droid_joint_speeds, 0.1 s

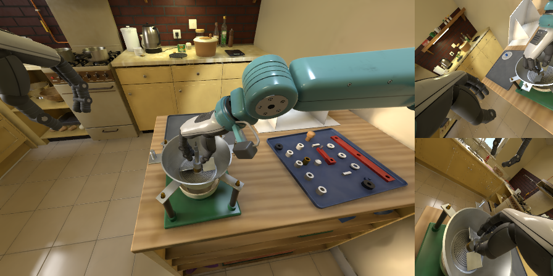R joints 121 27 -97 118 89 -47 30, 417 36 1019, 1 5 -100, 39 92 5, 17, tips 15 31 124, 24 62 125, 6 64 125. L joints 133 67 -71 130 100 -98 59, 382 244 1163, 0 -1 -100, -99 14 0, 35, tips 15 -22 124, 24 -72 125, 6 -72 125. Torso joints 239. Base. Camera 180 3 1299, 74 2 -67, 3 -100 0

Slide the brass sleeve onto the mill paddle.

[0.20, 0.00, 0.16, -0.11, 0.38, -0.15, -0.17, 0.81, -0.001, -0.012, 0.000, 0.000, 0.018, 0.000, 0.001, 0.010, 0.000, 0.00, 0.00, 0.00, 0.00, 0.00, 0.00, 0.00, 0.63, 0.000, 0.000, 0.000, 0.000, 0.000, 0.000, 0.000, 0.000, 0.000, 0.001, 0.000, 0.000, 0.00]
